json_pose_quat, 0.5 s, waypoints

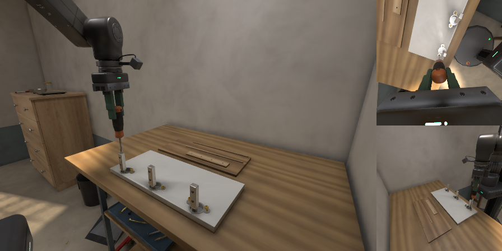R 408 221 1006, 0 0 -100, -77 -63 0, 32. Base. Camera 248 -323 1120, 61 74 -28, 77 -64 -1
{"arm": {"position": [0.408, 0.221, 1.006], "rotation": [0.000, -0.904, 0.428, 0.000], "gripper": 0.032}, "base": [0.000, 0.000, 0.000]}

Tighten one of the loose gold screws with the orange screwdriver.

{"arm": {"position": [0.407, 0.221, 1.004], "rotation": [0.000, -0.507, 0.862, 0.000], "gripper": 0.023}}
